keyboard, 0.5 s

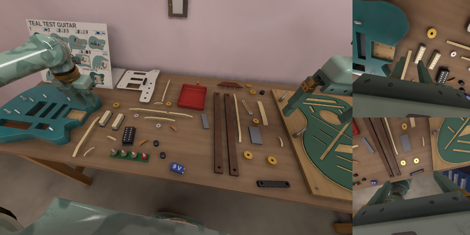R 317 240 198, 0 100 0, 98 0 -17, 110. L -349 397 385, 0 100 2, 99 1 -10, 34. Base. Head 10 52. Camera 1361, 0 79 62, 100 0 0

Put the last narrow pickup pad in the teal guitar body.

L> d131 s5 q3
